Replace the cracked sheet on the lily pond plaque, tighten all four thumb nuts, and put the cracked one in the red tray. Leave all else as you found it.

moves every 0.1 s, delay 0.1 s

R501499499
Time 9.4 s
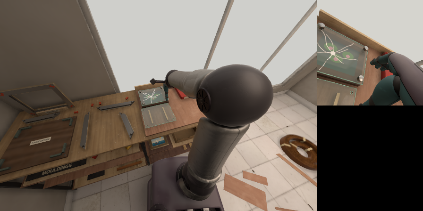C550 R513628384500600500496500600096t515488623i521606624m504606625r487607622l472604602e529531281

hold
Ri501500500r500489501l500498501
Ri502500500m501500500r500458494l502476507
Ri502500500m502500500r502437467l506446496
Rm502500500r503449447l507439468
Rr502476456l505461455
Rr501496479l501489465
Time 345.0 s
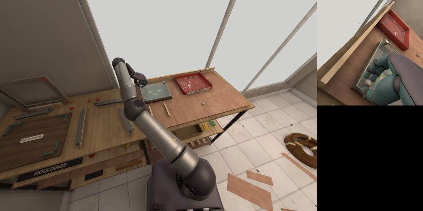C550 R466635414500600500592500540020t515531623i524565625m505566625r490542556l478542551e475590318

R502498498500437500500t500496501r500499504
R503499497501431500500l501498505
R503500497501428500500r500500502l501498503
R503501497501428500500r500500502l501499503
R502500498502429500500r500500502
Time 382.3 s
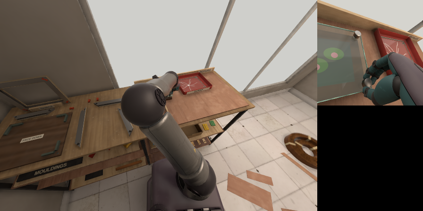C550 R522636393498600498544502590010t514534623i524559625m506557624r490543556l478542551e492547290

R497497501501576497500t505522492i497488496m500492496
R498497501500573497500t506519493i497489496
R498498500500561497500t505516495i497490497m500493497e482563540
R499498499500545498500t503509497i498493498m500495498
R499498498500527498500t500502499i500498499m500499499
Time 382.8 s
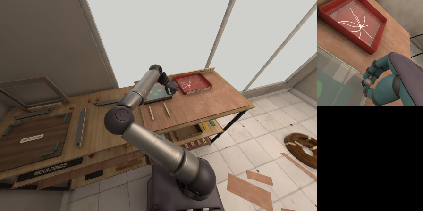C550 R522636393499600500598501521010t515535623i524561626m506558625r490543556l478542551e467578299

R500497498499511499500t499498500i500500499m500501500
R500496498499496500500t499496500i500502500m500503500
R500495498499480500500t499493500i500505499m500508499r500500501l500500501
R500496498500460501500t500490500i499509499m500513499r500498504l500498504
R501497498500442500500t501493501i499509499m500510500r500499503l500499503e510450460
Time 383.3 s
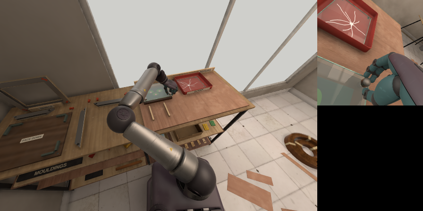C550 R521635393500600499599500516021t513529623i525566625m506564625r490543556l478542551e467582302

R502498498500431500500i499505500m500504500r500498506l500499504
R502499498500426500500i500500501
R502501498501427500500m500499500r500500504l501498504
R502501498501429500500r500500502
R501499498502435500500r500500502l501499503
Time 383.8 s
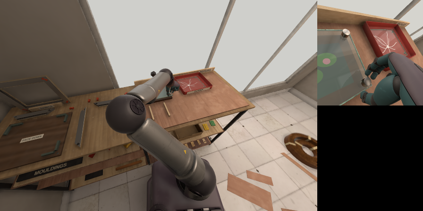C550 R522635393499600497550503586033t514523624i524571626m506571625r490541563l478539557e480556290

R500496499503441500500r500500502e605450505
R499495499503446500500r500500502e589469508
R499494499503446501500e572484513
R500494500502443501500i499500499
R501494500502438502500
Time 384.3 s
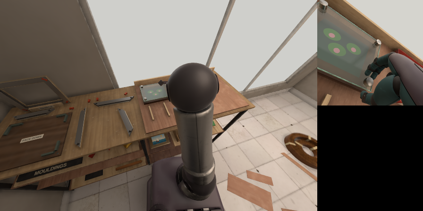C550 R521635392501600498476502597033t515523624i524571626m506571625r490541566l479539559e517537292

R501495501501432502500
R502497501501427502500
R502498501501424502500e524528554
R503499500500423502500i501500501
R503500499499422502500
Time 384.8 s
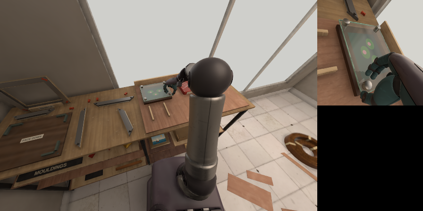C550 R521634393502600500409502541033t515523624i523571625m506571625r490541566l479539559e531541306

R503502498499427502500t500509500i500492500m500491500
R503503498498441501500t501503500i500499500m500499500
R503504498498458501500t501512498i499495499m500495499r500500498l500500499
R502503499499476500500t500504500i500495500m500495500r499500500l500500501
Rt500501500i500495500m500496500
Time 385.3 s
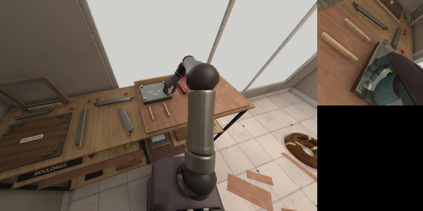C550 R521635393500600500408500462021t515530624i523566625m506566625r490541565l479539559e536554323

Rt500496500i500496500m500496500r500500501l500500501
Rt500504499
Rt501516496i499494498m499494498r500500498l501500498
Rt502526491i498490496m499490495r500500497l501500497
R500499499500503500500t503527490i498490496m499489495
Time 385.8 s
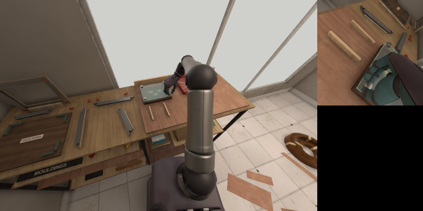C550 R522635393500600500410500456013t515532624i523559624m506561625r490541565l479539559e536556325

R499499498500510500500i499491497m500487495r500500497l501500497
R499499498500524500500t502525490i499491497m500488495r500500497e497487487
R499499498500543500500l501500497
R499499498500560500500m499488494r500500497
R499499499500571501500l500500498
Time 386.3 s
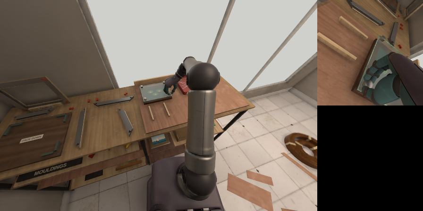C550 R521635393501600500402501481011t516533624i523558624m506560625r490540561l480539555e535553322

R499500499500576501500e484464448
R499500499501578500500r500501497l500501498
R500500499501577500500
R501499499501573500500
R501500499501568500500
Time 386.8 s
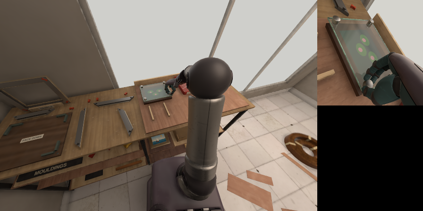C550 R521635393501600499429502570010t516534624i523558624m505560624r490541557l479540552e530540304

R501500499501563500500t501525490r499501499l500501499e456495469
R501500499501558500500
R502500499502555500500
R502501499501556499500t501523490m500486493r500502499l500501500e407531485
R502500499501560499500
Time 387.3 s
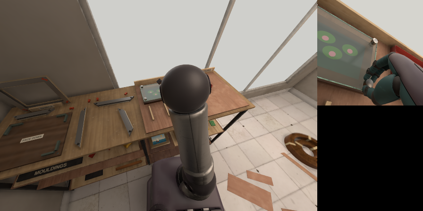C550 R521636393500600498500502600010t516535623i523559624m505561625r490542556l479541551e514538293

R502499499501565498500
R502497499502570498500
R502497499502574497500
R503497498502577497500e439595530
R503497498501572497500
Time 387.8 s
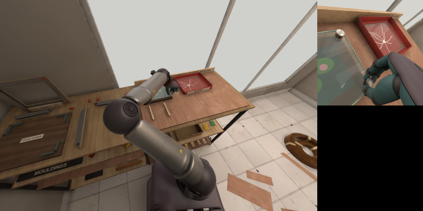C550 R521636394498600498576502565010t516535623i523559624m505561624r490543556l478542551e476562292

R503497498501559498500
R503497498501542498500t500512496i499494498m500492497
R502498498500525499500t500501500i500499500m500499500
R502497498500509499500t500498500i500502500m500502500
R501496498500494500500t500497500i500504500m500504500
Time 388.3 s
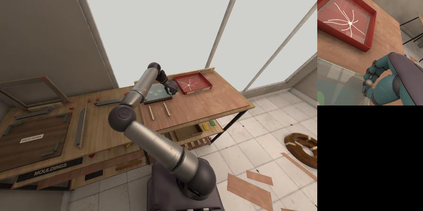C550 R522635393500600500600500506013t516533624i524559625m505562625r490543556l478542551e468583304

R501496498500476500500t500491500i500509500m500508500r500499502l500499501e497485481
R501496499500456501500t500490500i500510500m501507500r500498504l500498504e501467467
R501497499500439500500i500507501r500496505l500499503
R501498498500429500500t499497501r500498506l501499505
R501499497501426500500r500500504
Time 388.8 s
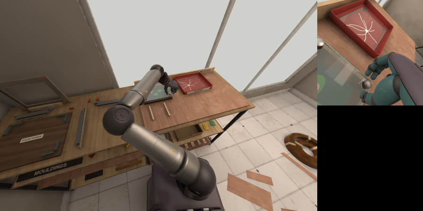C550 R522634393499600499588501548033t516523624i524571625m506571625r490540560l478540554e468575297

R501501497501427500500r500501503l500500503
R500500497502431500500r500500502l500500502
R500498498502437500500r500500502l500500502
R499495498503442500500r500500502e602454506
R499495499502446501500
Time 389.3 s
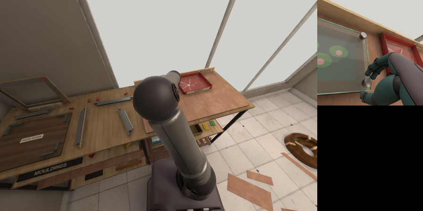C550 R522635393500600497516503599033t515523625i523570625m506571625r490540565l478540559e499543291

R500494499502445501500l501499501
R501494500502442501500
R501495500502437502500
R501495501502431502500e534515540
R501497501501427502500e527523549
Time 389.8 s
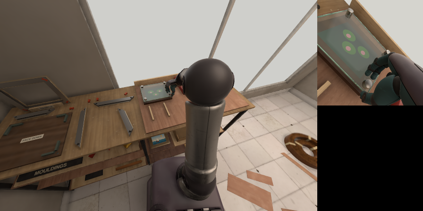C550 R521635393502600498444502583033t515523625i523571626m506571625r490540566l479539560e526537297

R502498501501424502500
R502499500500422502500
R503500499499422502500
R503502499499430502500t500506500i500489500m500489500e510542552
R504504499498444501500
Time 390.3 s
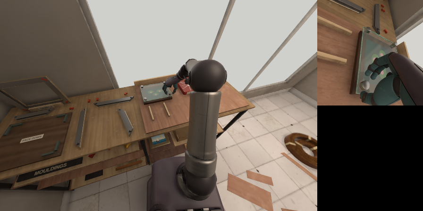C550 R521634393501600501400501497032t515523625i524570626m506570625r490540566l479539560e535547315

R503504499498462501500t500506500i500493500m500495500
Rt500506500i500497500m500497500
R501501498499490500500
Rt500503499i500496499m500498500l500500499
R501500499t501510496i499492497m500495497r500500498l500500498
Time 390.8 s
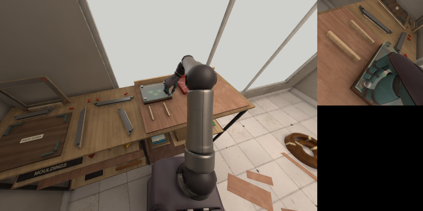C550 R522635393500600500410500456015t515531625i524561626m506561625r490540566l479539560e536556326

Rt502514495i498491497m500494497r500500497l501500497
Rt502512496r500500497
R501499499500505500500t502518494i498490496m500493497r500500497l501500497
R501499499500513500500i498489496r500500497
R501499499501528500500t502520493i498487496m499491497r500500497l500500497
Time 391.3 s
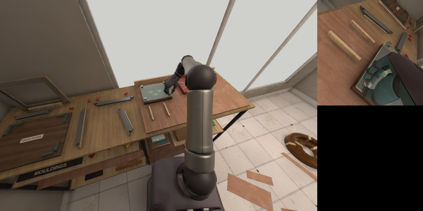C550 R522636393500600499410500457012t515533624i524560625m506559624r490540562l480539556e536556326

R500499498501546500500r500500497
R500499498501562500500t503521492m499491496l500500498e492464458
R500499498500571500500t504520493r500501497l500501498
R500499498500575500500t504518494i498490496m500493497
R500499498500577500500t504517494m500494497
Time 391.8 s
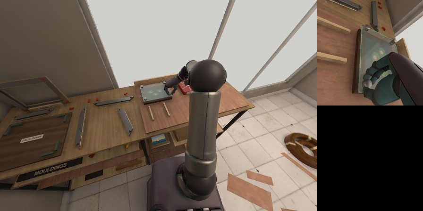C550 R521636393500600499403501522011t514532624i524558626m505558624r490541558l479539552e534547315

R500499498501575500500t504515495i498492497m500496498r499501499l500501499
R500499498501571500500t504512497i499494498m500497499
R500499498501566500500l500501499e463488462
R500500498501560500500r500501499l500501499
R499500498501555499500t504511497
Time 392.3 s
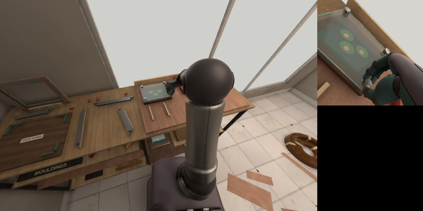C550 R522636393500600498462502592011t513533624i524559626m505559625r490542557l478541551e526537297

R499500498501552499500t504508498i498494498r500501499
R499500499501554499500t504507498m501496498e405533486
R499500499500558499500
R499499499500564498500t504508497r500501500
R498498499500569497500t504514496i498493498m500494498
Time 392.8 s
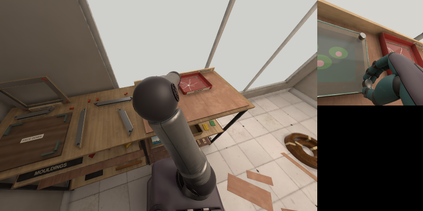C550 R522636393498600499533502594012t514532624i524558625m506560625r490543556l478542551e499543291

R498498499500574497500t505520493i498490496m499491496
R498498499500576497500t505525491i498488495m499489495
R498498499500570497500t505523491
R499498499500556497500t505522492i497488496
R499499499500539498500t503511497i498494498m500494498
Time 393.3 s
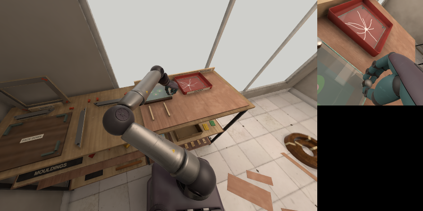C550 R522636393499600500595501530011t514533624i525558625m506560625r490543556l478542551e468575297

R499498499499523499500t500499500i500499500m500499500
R500498499499507499500t500497500i500501500m500502500
R500496499499492500500t500495500i500503500m500504500e498499495
R500496498499474500500t500490500i500511499m500510499r500499502l500499501
R501496498500454500500t501493500i500512499m500510499r500500504l501498505
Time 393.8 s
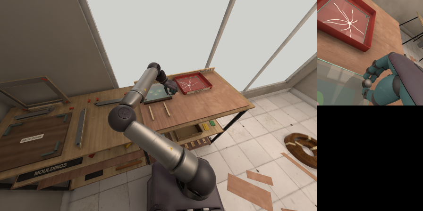C550 R521635393500600500600500510018t514529624i524562626m506563625r490543556l478541551e467583303

R501497498500438500500i499509500m500507500r500499504l500499504
R502498498500428500500i499502500m500502500r500497504l501498504
R502500497500426500500r500497504l500499504
R502501497501428500500t500499501m500499500r500499504
R501501498501432500500r500501503l500501503
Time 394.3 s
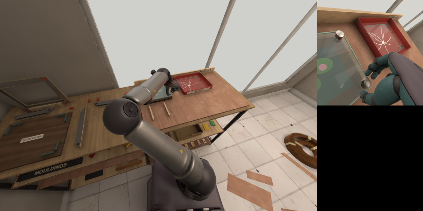C550 R522635393499600498561503579033t515523624i524571625m506572625r490540563l478539557e476561291

R500498498502437500500r500500502l501500502
R499495499503442500500r500500502e601457506
R498495499503445500500e584474509
R500494499503445501500i501500501e568488515
R501494500502442501500
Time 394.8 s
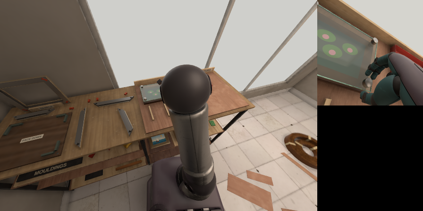C550 R521636392501600498486502599033t515523625i523571625m506571625r490540566l479539560e514537292

R502495501502437502500
R501496501501431502500
R501498501501426502500
R502499500500423502500e524530556
R503501499500429502500t500506499i500493499m500489500
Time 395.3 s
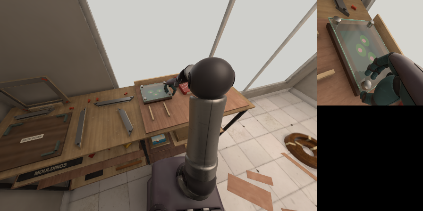C550 R521634393502600500416502554033t515523625i524571626m506571625r490540566l479539560e531539303

R503503499499443502500
R503503498499461502500t500506500i499493500m500495500
R502502498i499495500m500497500
R502501499t500503500i500496500
Rt500504500i500497500
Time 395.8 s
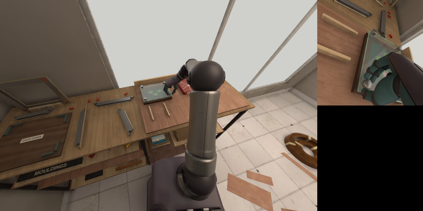C550 R522636393500600500400500495018t515529624i523562625m506562625r490540566l479539560e536549318

Rt500503499m500499499
Rt501510497i499495498m500495497r500500498l500501498
Rt502517494i498491497m500491496r500500497l501500497
R501499499500504500500t502518494i498491496l501500497
R500499499500512500500i499490497m499491497r500500497l501500497
R500499499500528500500i499491497r500500497
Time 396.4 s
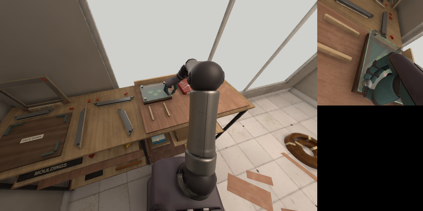C550 R522636393500600500400500494012t515533623i523560625m506560625r490540563l479539557e536550319

R500499498500547499500l500500498
R500499498500562499500r500500497l500500498e483471455
R500499498500572499500t502519494i498491497l500500498
R500499498501574500500t502521492i498489496m500491496r500501497l500501498
R500499498501571500500t503524490i497488495m500490495l500501498
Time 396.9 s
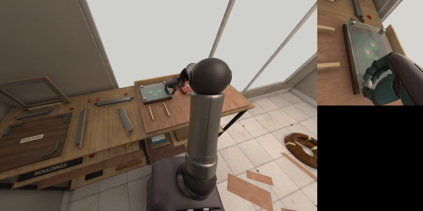C550 R521636393501600499413501549011t515533624i524559625m505558625r490540559l479539554e532542307

R500500497501567500500
R500500498501561500500t504522492i497489496r499501499l500501499e454495470
R500500498501557500500r499501499
R500500499501553499500
R500500499501555499500t504520492i498489496r500501499l500501499
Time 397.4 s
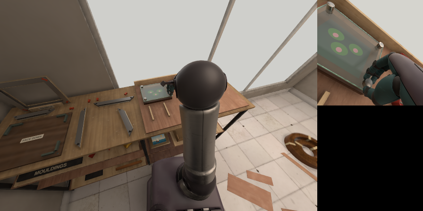C550 R522636393500600498482502598010t514534623i523560625m505559625r490542557l478541551e519537293

R500500499501558498500t504518494i498490497m501490496e391551489
R500499499501563498500t504517494i498491497m501491496r500501499
R500498500501568498500
R499498500501567498500t504516494m500492496
R499498499501556497500i498492497e442578517
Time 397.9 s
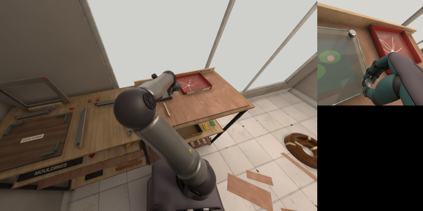C550 R522636393498600499555502583011t514534624i524559625m506559625r490543556l478542551e482554291

R499498499501540497500i498491497
R500499498500524498500t505520493i498489496m500490496
R500499499t506523491i498487495m499488495
Rt506524491
Rt506523491
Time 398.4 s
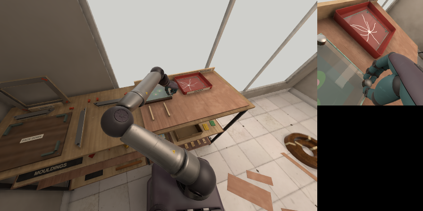C550 R522636393500600500590500544011t513534623i524559625m506560625r490543556l478542551e468574295

Rt506521492i497488495m500489495
Rt506519493i497489496m501491496
Rt503511497i498494498m500495498
R501499499500499500500t500501500i500499500m500499500
Rt500498500i500502500m499502500
Rt500497500i500504500m499504500
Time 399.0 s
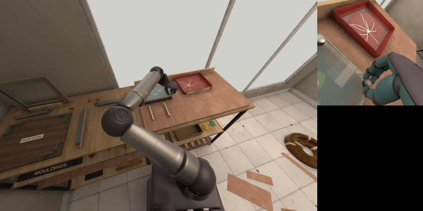C550 R521636393500600500590500543012t513533624i525560625m505560625r490543556l478542551e468575296

R501499498500499500500t501492500i500510500m500510500r500499502l500499501
R501497498500496500500t501490500i500511500m501510500r500499504l500499503
R501497498500493500500t502503500i499498500m501499500r500498510l501497509
R501499499500490500500t502518496i498488498m501489497r500499507l501498506
R501501499500491500500t501505500i499495500m501495500r500499506l501499505
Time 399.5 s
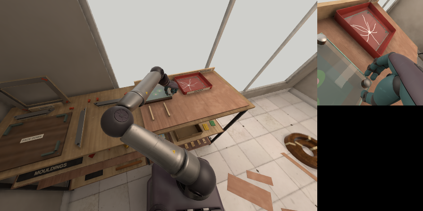C550 R522635393500600499588500547024t515528624i524567625m506567625r490541563l478539556e468573295

R501501499500493500500t500499501i500496500m500496500
Rt501504499i500497499m500499500r500500501
Rt502516495i499492497m499494497r500500497l500501498
Rt502519493i498491496m500493496l501500497
Rt502515495i498492498m500494498r500500497l501500497
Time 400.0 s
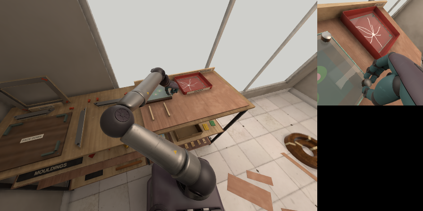C550 R521636393501600499584500554012t515534623i524562625m506560624r490540564l479539558e469571293

Rt502516495i498491498m500494498r500500497l501501498
Rr500500497l500500498
Rt502517494i499490496m500493497r500500497l500500498
Rr500500497l500500498
hold
R501499500500504501500t502518493i498490497r500501497l500501498
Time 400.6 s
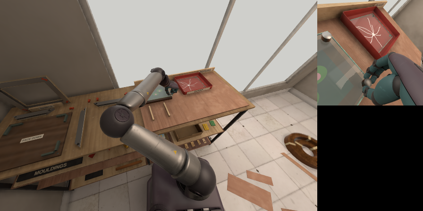C550 R521636393501600499584500554011t515534623i524561625m506560624r490540560l479540554e469571293

R501499500500512501500
R501499500500518500500
R501499500500520500500t503520492i498489496m499492496r500501499l500501499
R501499499500521500500t504522491i498488496m499491496
R502499499501523500500t505523491m499490496r499501499l500501499
